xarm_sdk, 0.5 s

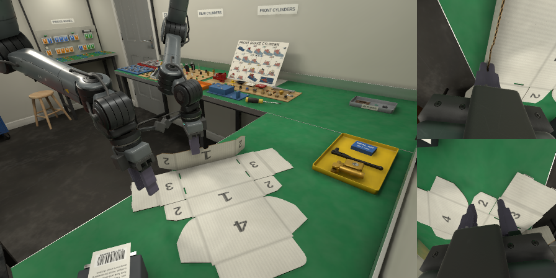R 215 -151 113, 18 5 -98, -98 -9 -19, 40. L 137 84 72, 0 1 -100, 89 -45 0, 3. Base. Camera 651 -334 498, -63 59 -50, 71 70 -6
right.set_servo_cartesian([215.1, -150.6, 112.6, -169.2, 2.0, -84.3])
right.set_gripper_position(362)
left.set_servo_cartesian([137.1, 83.9, 72.1, -179.9, -0.6, 63.0])
left.set_gripper_position(23)
base.move(0.0, 0.0, 0.0)

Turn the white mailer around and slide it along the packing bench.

right.set_servo_cartesian([143.9, -188.3, 122.2, -174.4, -1.1, -100.6])
left.set_servo_cartesian([143.9, 7.1, 69.1, -180.0, -0.2, 87.8])
left.set_gripper_position(0)
